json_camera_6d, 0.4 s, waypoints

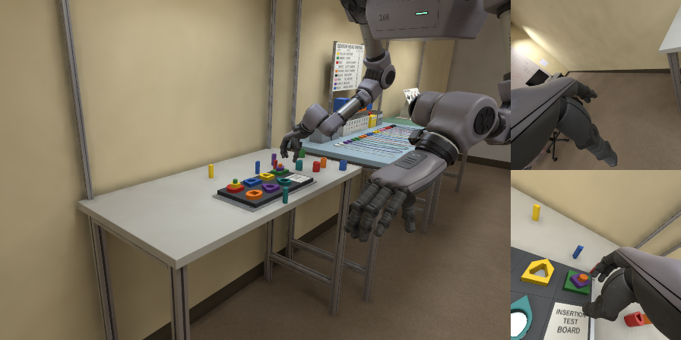R 142 -53 1450, -8 94 33, -53 -32 79, 48, tips 15 15 124, 23 79 125, 5 79 125, -11 40 66, -27 37 59. L 213 96 587, -11 97 22, 94 3 34, 96, tips 15 12 123, 26 -105 124, 5 -106 125, -16 -106 122, -40 -102 103. Base. Camera 1340, 2 -95 -31
{"right": {"position": [0.142, -0.053, 1.450], "rotation": [-0.846, 0.108, -0.522, -0.527, -0.319, 0.788], "gripper": 0.048, "thumb": [0.015, 0.015, 0.124], "index": [0.023, 0.079, 0.125], "middle": [0.005, 0.079, 0.125], "ring": [-0.011, 0.040, 0.066], "little": [-0.027, 0.037, 0.059]}, "left": {"position": [0.213, 0.096, 0.587], "rotation": [-0.324, -0.248, 0.913, 0.939, 0.031, 0.341], "gripper": 0.096, "thumb": [0.015, 0.012, 0.123], "index": [0.026, -0.105, 0.124], "middle": [0.005, -0.106, 0.125], "ring": [-0.016, -0.106, 0.122], "little": [-0.040, -0.102, 0.103]}, "base": [0.000, 0.000, 0.000]}

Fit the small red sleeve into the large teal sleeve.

{"right": {"position": [0.224, -0.074, 1.525], "rotation": [-0.998, -0.031, -0.049, -0.036, -0.323, 0.946], "gripper": 0.049, "thumb": [0.015, 0.015, 0.124], "index": [0.023, 0.079, 0.125], "middle": [0.005, 0.080, 0.125], "ring": [-0.011, 0.040, 0.066], "little": [-0.027, 0.037, 0.059]}, "left": {"position": [0.213, 0.096, 0.587], "rotation": [-0.324, -0.246, 0.913, 0.939, 0.031, 0.342], "gripper": 0.096, "thumb": [0.015, 0.012, 0.123], "index": [0.026, -0.105, 0.124], "middle": [0.005, -0.106, 0.125], "ring": [-0.016, -0.106, 0.122], "little": [-0.040, -0.102, 0.103]}, "base": [0.000, 0.000, 0.000]}
